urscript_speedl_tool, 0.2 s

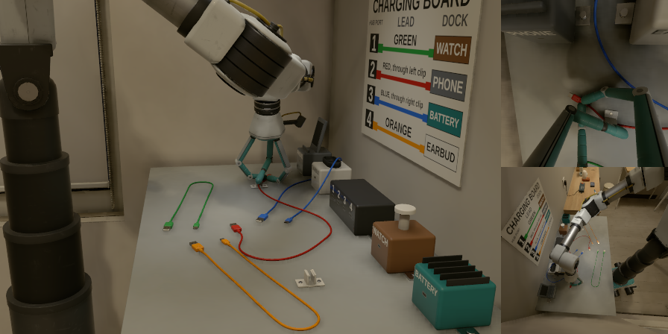R 41 381 1185, 1 98 22, -32 21 -92, 40, tips 0 67 138, 5 -3 168, -6 -2 168. Base. Camera 362, 0 27 96, 100 0 0

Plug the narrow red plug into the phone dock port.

speedl(in_tool([-0.016, -0.022, -0.007, -0.30, 0.02, 0.12]), a=5)
rq_move(191)
set_thumb([-0.005, 0.005, -0.007])
set_index([0.000, 0.000, 0.000])
set_middle([0.000, 0.000, 0.000])
set_base([0.000, 0.000, 0.00])
